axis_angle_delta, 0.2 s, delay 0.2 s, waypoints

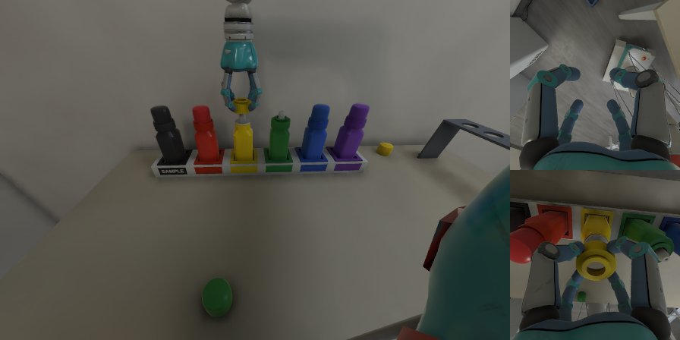R 516 -299 204, 2 0 -100, -97 -24 -2, 45, tips 0 -27 123, 29 0 122, 0 31 123, -29 0 122. L 279 439 249, -3 0 -100, 86 -51 -2, 54, tips 0 34 123, 34 0 123, 0 -33 123, -34 0 123. Base. Head -38 38. Camera 144 -53 336, 62 -49 -62, -62 -79 0

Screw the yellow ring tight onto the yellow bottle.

right position: 0.1 -0.1 -1.9; rotation: -0.58 -0.30 -0.75 0.4; gripper: 3.1; thumb: 0.0 2.7 -1.4; index: -3.8 0.4 -2.2; middle: 0.0 -4.1 -2.5; ring: 3.8 0.4 -2.2
left position: 0.1 -0.1 0.0; rotation: 0.95 0.26 0.17 0.4; thumb: 0.0 0.1 0.0; index: 0.1 0.0 0.0; middle: 0.0 0.0 0.0; ring: 0.0 0.0 0.0
base: -0.1 0.0 0.0
head: 0.1 0.0
